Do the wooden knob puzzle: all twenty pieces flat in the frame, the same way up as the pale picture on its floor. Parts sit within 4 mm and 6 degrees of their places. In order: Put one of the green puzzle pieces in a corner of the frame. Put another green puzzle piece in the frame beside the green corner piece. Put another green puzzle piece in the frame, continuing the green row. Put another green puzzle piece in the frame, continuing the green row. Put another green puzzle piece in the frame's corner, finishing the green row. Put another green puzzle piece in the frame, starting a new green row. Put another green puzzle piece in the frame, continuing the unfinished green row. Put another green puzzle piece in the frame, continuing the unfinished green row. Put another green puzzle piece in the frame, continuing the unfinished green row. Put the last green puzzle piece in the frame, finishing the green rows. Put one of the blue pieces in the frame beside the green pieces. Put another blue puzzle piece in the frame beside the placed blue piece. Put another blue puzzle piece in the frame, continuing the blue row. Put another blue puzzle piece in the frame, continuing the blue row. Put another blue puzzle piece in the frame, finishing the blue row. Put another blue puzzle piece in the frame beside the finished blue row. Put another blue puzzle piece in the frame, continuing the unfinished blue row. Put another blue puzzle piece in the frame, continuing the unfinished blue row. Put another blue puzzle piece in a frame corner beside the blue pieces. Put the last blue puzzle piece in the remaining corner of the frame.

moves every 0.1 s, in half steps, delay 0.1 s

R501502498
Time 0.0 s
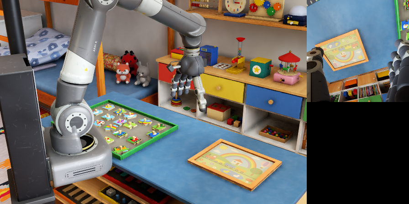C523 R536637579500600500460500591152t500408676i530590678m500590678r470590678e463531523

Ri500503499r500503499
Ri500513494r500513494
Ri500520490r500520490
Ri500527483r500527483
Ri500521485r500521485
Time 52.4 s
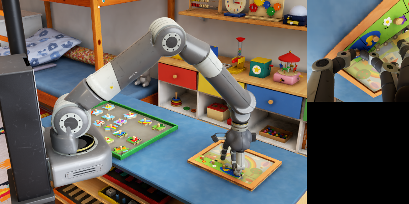C523 R579701551500600500497500600006t500484675i530595677m500513678r470595676e513565523

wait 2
R500504500t500505498m500491496
Rt500500499m500499500
Rt500499500m500501500
R501502498t500498500m500503500
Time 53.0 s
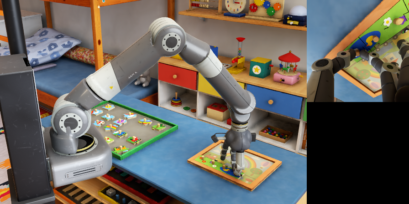C523 R579701551500600500497500600008t500483675i530595677m500514678r470595676e513565523

Rt500497500m500504500
R501498498t500492500i500509496m500509500r500509496
R500490500i500517491m500509500r500516491
R496478501i500517490m500506500r500517490
R484460508500494500500t500497500i500514491r500516490
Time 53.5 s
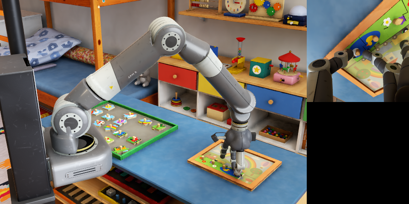C523 R579700551500600500497500600022t500476676i530603673m500522678r470603672e512564523

R465448517500486500500i500512491r500512492
R432456534500476500500i500510492r500510492
R405474548500468500500i500507493r500507494
R390490555500464500500i500505496
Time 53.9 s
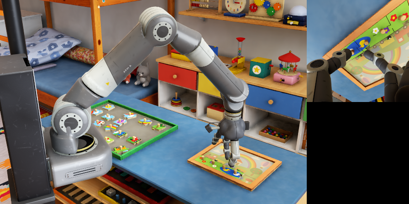C523 R571690556500600500486500599027t500474676i530620661m500524678r470620661e504555523

R383498557501462502500
R381502558499460502500
R383502557499460502500
R381502560501460502500
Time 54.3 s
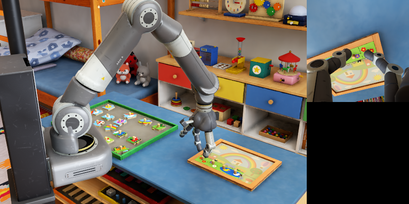C523 R545688569501600500458500591028t500473676i530625657m500524678r470624657e493546527

R381502560501460502500
R381502558501460502500
R381502558501460502500
R381502560501460502500
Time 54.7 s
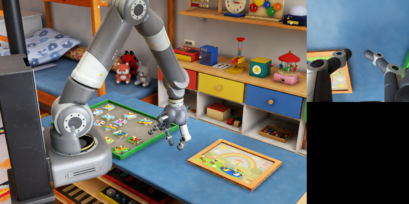C523 R519688583501600500433501574028t500473676i530625657m500524678r470624657e483541532

R381502560501458502500e459496550
R381500560501458502500e460498552
R381500558501460502500e466502550
R381502558501460502500e472508551
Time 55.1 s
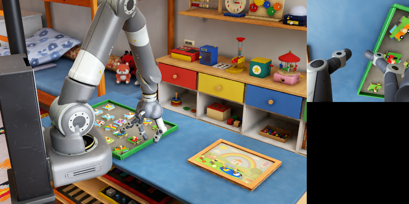C523 R493688597500600500413501549028t500473676i530625657m500524678r470624657e474539539

R381502558501460502500
R385500557501462502500
R390500555502464501500
R403504548502466501500
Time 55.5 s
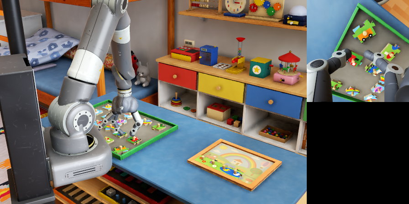C523 R467688611500600499402500521028t500473676i530625657m500524678r470624657e468540548

R416510541501472502500
R438520531501478502500
R456528522502484501500
R476526510502492499500
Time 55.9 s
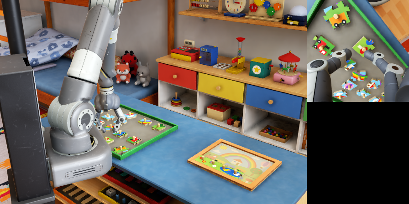C523 R448691621500600499400500499028t500473676i530625657m500524678r470624657e464544558

R491520504500496500500
R498512501
hold
hold
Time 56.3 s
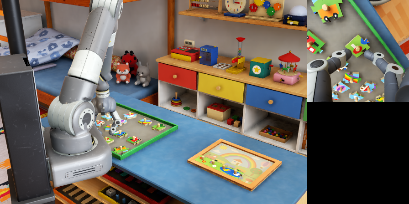C523 R444695623500600499400500494028t500473676i530625657m500524678r470624657e463547563

hold
R501508498t500504500m500495500
R501518498
R501524498t500504500m500495500
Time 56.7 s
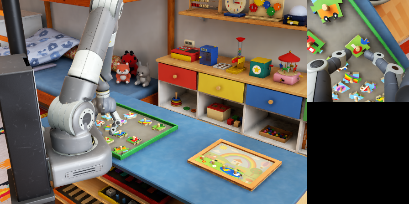C523 R444695622500600500400500494026t500474676i530625657m500524678r470624657e463547563

R501524498t500504500m500495500
R501518498t500504500m500495500
R499512498t500504500m500495500
Rt500504500m500495500
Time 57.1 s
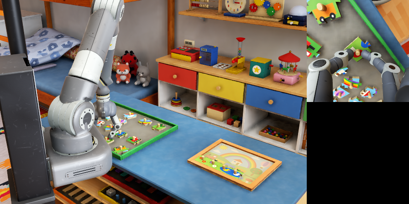C523 R444700622500600499400500494014t500479676i530625657m500517678r470624657e464549566

Rt500504501m500495500
Rt500499500m500499499
Rt500503499i500498502m500493497r500498502
Rt500508497i500494505m500486494r500493506
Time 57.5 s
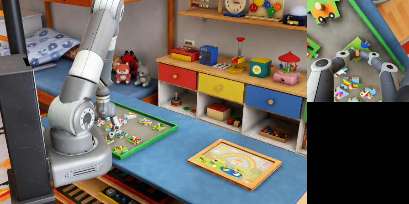C523 R444701622500600500400500494009t500481676i530625657m500514678r470624657e464550566

Rt500511495i500493506m500483492
R501496498i500492506m500484493r500492506
R501486498t500511496i500492506m500483493r500492506
R502476499t500511496i500492506r500492506
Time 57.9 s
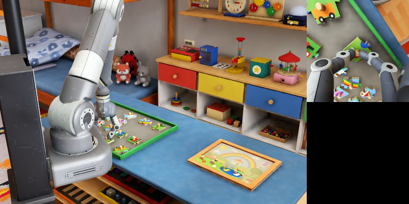C523 R444700622500600500400500494006t500483675i530616664m500512677r470616664e464549566

R502468499i500492505r500492505
R501470498i500492505r500492505
R501476498i500492505r500492505
R499486498i500492505r500492505
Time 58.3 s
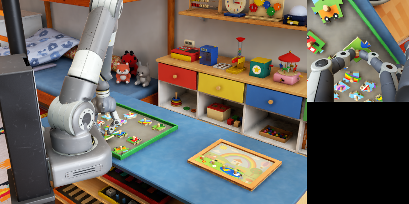C523 R444694622500600500400500494006t500483675i530606671m500512678r470606671e463546562

hold
hold
hold
R509494496500502500500
R520488489500506500500
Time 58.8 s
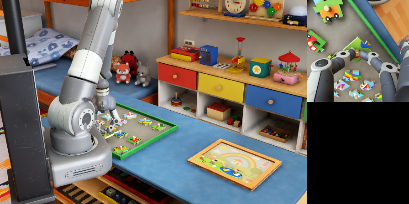C523 R444692622500600500400500494006t500483675i530600675m500512678r470599675e463545561

R536486480501510502500
R554486469501516502500
R576490459500524500500
R591494452500528500500
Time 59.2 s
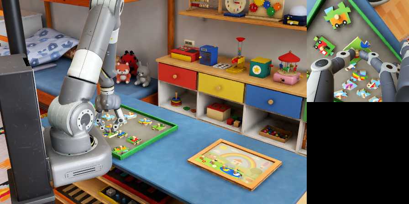C523 R452689618500600500400500502006t500483675i530599675m500512678r470599675e465542555

R605498442500532500500
R614500439500534500500
R616502437500536500500
R616502437500536500500
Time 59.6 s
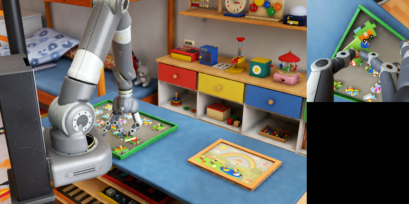C523 R473688606500600500403500526006t500483675i530599675m500512678r470599675e470539545

R618502436499536498500
R618500436498536499500
R616500437498536501500
R616502439500536500500
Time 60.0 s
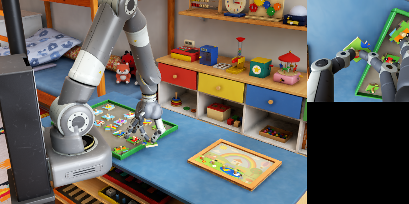C523 R499688592500600500414500551006t500483675i530599675m500512678r470599675e477539536

R616502437499536498500
R616502437499536498500
R616502439499536498500
R618502438500536500500
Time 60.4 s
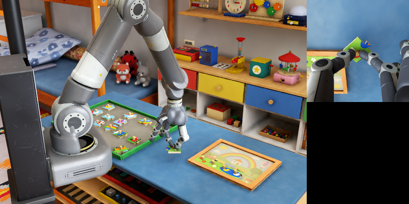C523 R524688579500600500432500573006t500483675i530599675m500512678r470599675e485542529

R616502437500536500500
R616502437499536498500
R616502439499536498500
R616502439499536498500
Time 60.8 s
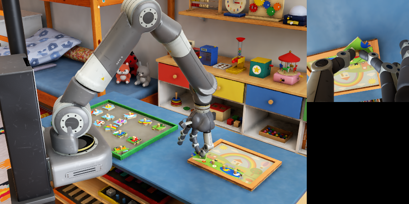C523 R549688565499600500455500589006t500483675i530599675m500512678r470599675e495547524

R612502440499534498500
R605502444499532498500
R592506449499528498500
R580512457500524500500
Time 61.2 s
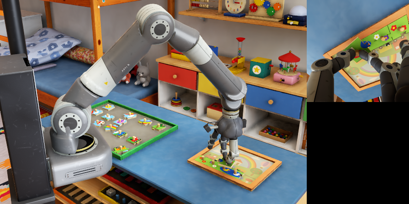C523 R573688551500600500479500598006t500483675i530599675m500512678r470599675e505556520

R564520467500520500500
R547524475499514498500
R527524485499508498500
R513520493
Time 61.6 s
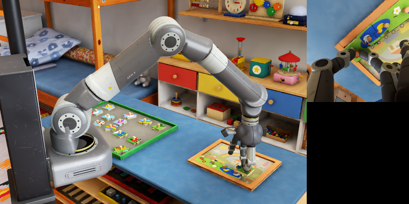C523 R587692544499600500495500600006t500483675i530599675m500512678r470599675e513564518

R505512497
hold
hold
R501510498
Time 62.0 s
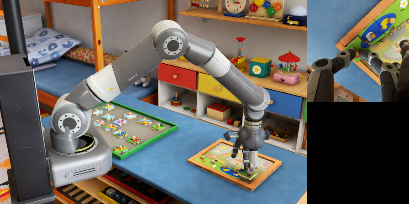C523 R589694543500600500496500600006t500483675i530599675m500512678r470599675e515566518

R501520498
R502524499
R502520499
R501516498e497500519
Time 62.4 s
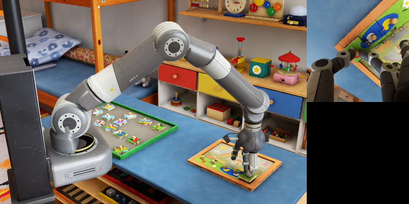C523 R589697543500600500496500600006t500483675i530599675m500512678r470599675e516568518

R501514498
R500514500
R500516500502502499500
hold
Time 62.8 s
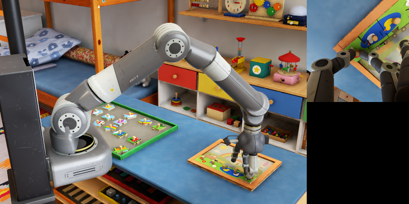C523 R589699543500600499496501600006t500483675i530599675m500512678r470599675e516569519

hold
hold
R499508498
R499502498
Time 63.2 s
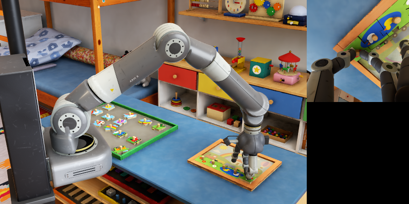C523 R589699543500600499497501600006t500484675i530599675m500513678r470599675e516569519

R500494500
R500486500
R500484500
R501488498
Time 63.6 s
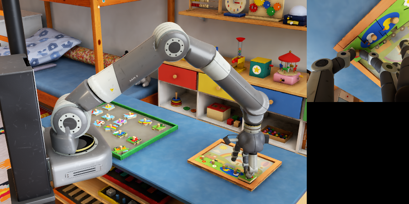C523 R589698543500600500497500600006t500483675i530599675m500513678r470599675e515568519

R501494498
hold
hold
hold
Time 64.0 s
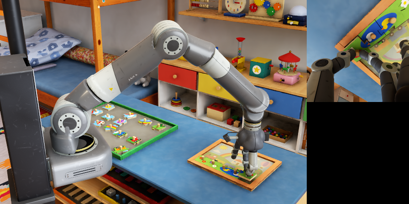C523 R589696543500600500497500600006t500483675i530599675m500513678r470599675e515566519

hold
hold
R502504499
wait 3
R501506498502500499500
R501508498504500499500
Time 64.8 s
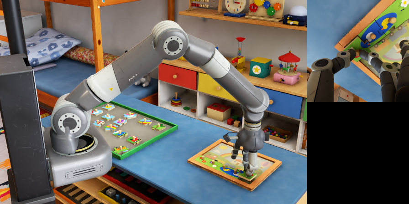C523 R589696543500600500497500600006t500483675i530599675m500513678r470599675e515567519

R501514498504500499500
R501516498
R501518498
R501516498
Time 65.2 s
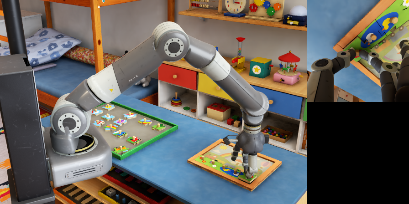C523 R589698543501600502497498600006t500483675i530599675m500513678r470599675e516567517

R501514498
R501512498
R501510498
hold
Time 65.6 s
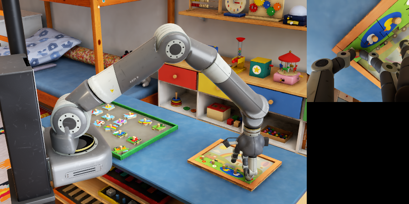C523 R589701543501600502497498600006t500483675i530599675m500513678r470599675e516569517

hold
Rt500505498m500491496
Rt500499500m500499500
Rt500498500m500501500
Rt500497500m500502500
R501502498t500496500m500503500
R501500498t500491500i500507496m500510499r500507496
R500490500t500491500i500514491m500511499r500514491
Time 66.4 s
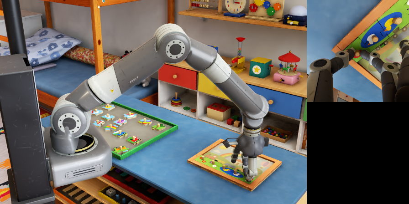C523 R589701543501600502497498600012t500480675i530599675m500515679r470599675e517569517

R497478503500498500500t500495501i500514491m500507500r500519487
R484460510500492500500i500514490r500515490
R467450523500486500500i500512490r500512491
R437458543500476500500i500509492r500507494
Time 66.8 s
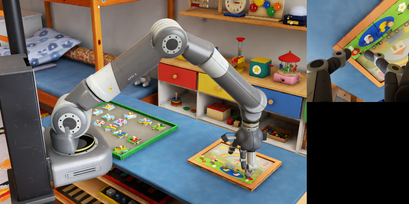C523 R586694544501600502493498600029t500473676i530617664m500525678r470619662e514565517

R412476560498464501500i500506495
R398490570498458501500
R391498574499456502500r500504496
R389502574499456502500
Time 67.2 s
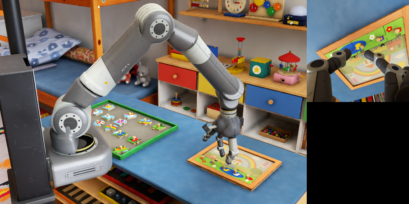C523 R567689558501600502466499594029t500473676i530625657m500525678r470621661e504554521

R391502574501456502500
R392502576501454502500r500503497
R390502576501454502500r500503497
R389502574499456502500
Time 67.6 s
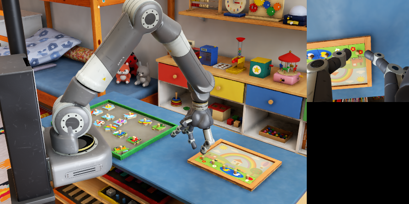C523 R542689576500600501436499577028t500473676i530625657m500525678r470621660e495548526

R391500574500456500500r500503497
R391502574500456500500
R389502574501456502500
R389502574501454502500r500503497
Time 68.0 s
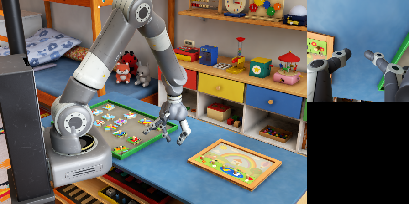C523 R518689593500600501414500551028t500473676i530625657m500525678r470619662e487544534

R391500574500456500500
R393500571500456500500r500503497
R398502570500458500500r500507494
R411506562501464502500
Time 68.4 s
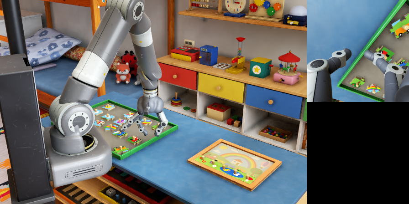C523 R494689610500600500402500519028t500473676i530625657m500525678r470618663e481544543

R422510551501470502500r500505496
R442518538500476500500r500503497
R458526528500482500500r500501499
R477526516502490501500
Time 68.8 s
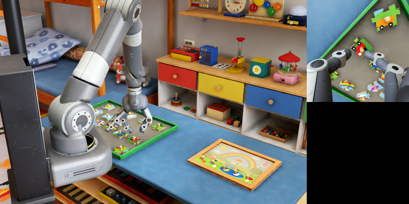C523 R479691621501600499400501497028t500473676i530625657m500525678r470624658e478547552

R491522506502496501500
R499512498
hold
hold
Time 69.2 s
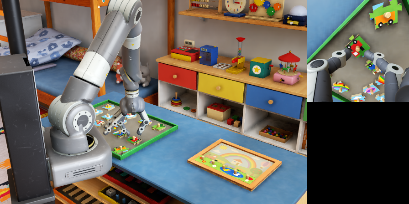C523 R476695623500600500400500494028t500473676i530625657m500525678r470625657e479550556

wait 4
R501500498
hold
hold
hold
R499510498t500506500m500494500
R499518498
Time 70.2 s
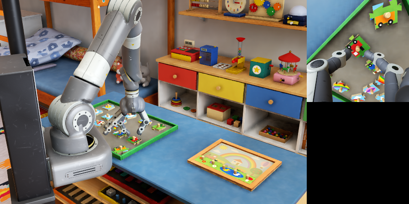C523 R476695623500600500400500494028t500473676i530625657m500525678r470625657e479549556

R502524499t500506500m500494500
R502524499t500506500m500494500
R501518498t500506500m500494500
R501512498t500506500m500494500
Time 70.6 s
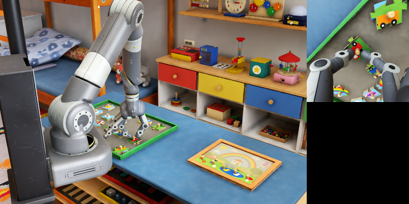C523 R476700623500600500400500494013t500481676i530625657m500517678r470625657e480552559

R501506498t500506500m500494500
Rt500503499m500495498
Rt500506497i500495504m500488495r500496503
Rt500510495i500493506m500482492r500493506
Rt500511495i500493506m500482492r500493506
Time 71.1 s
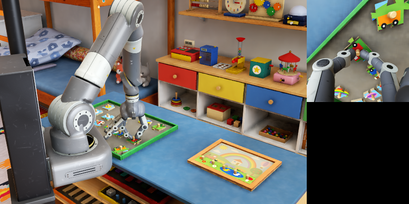C523 R476701623500600500400500494007t500484676i530623658m500514679r470623658e480553560

Rt500512495i500492506m500481491r500492506
R501496498i500492506r500492506e489504515
R501488498i500492506r500492506
R501476498i500492505r500492505
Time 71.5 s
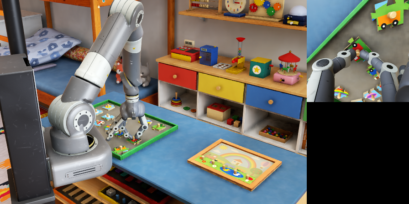C523 R476700623500600500400500494006t500484676i530614666m500513678r470614666e480552560

R501468498i500492505r500492505
R502468499r500493504
R502476499i500494503r500493504
R501488498
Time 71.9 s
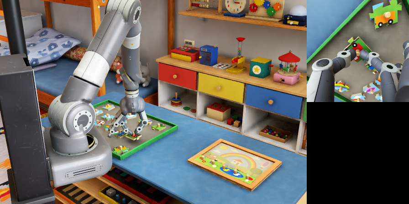C523 R476694623500600500400500494006t500484676i530604672m500513678r470605672e478549556

Ri500496502r500496502
Ri500496502r500497501
hold
R501500498i500497501r500497501
R507494496500504500500
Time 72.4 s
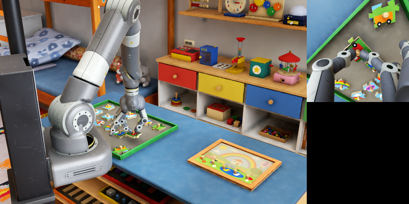C523 R476692623500600500400500494006t500484676i530598675m500513678r470598675e478548555

R518488491500508500500i500498501r500498501
R537486484500518500500
R556488475500530500500
R576490468500542500500
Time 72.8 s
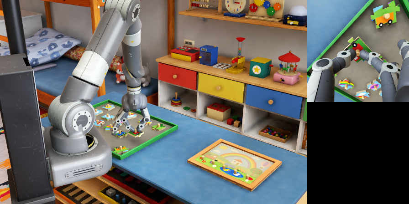C523 R480690621500600500400500501006t500484676i530595676m500513678r470595676e478547552

R593494461500550500500
R606498456501556502500
R617500451500562500500
R621502450500564500500
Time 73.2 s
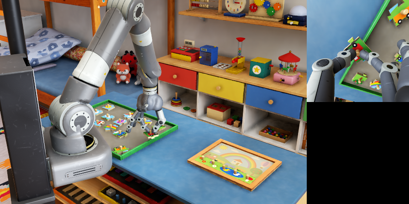C523 R500688613500600500407500537006t500484676i530595677m500513678r470595676e482546546

R619502450500564500500
R619502450500566500500
R619502450500564500500
R614502452500562500500
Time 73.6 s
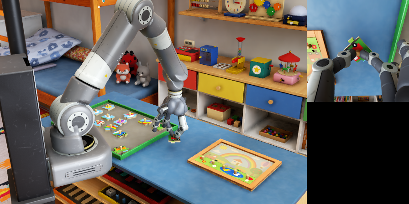C523 R526688602500600500437500577006t500484676i530595677m500513678r470595676e489548542

R608502455499558498500
R593506461499550498500
R580512467499542498500
R563520473500534500500
